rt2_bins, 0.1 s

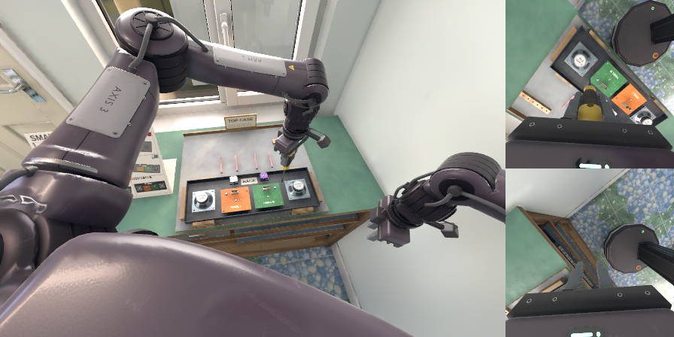R 403 -231 176, 0 1 -100, -100 0 0, 25. L 529 64 223, 0 0 -100, -92 39 0, 31. Base. Head 22 55. Camera 124 26 731, 53 21 -82, 37 -93 0

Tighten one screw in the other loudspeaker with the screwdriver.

0 128 128 128 128 128 128 197 131 126 127 128 128 167 254 128 128 128 128 128
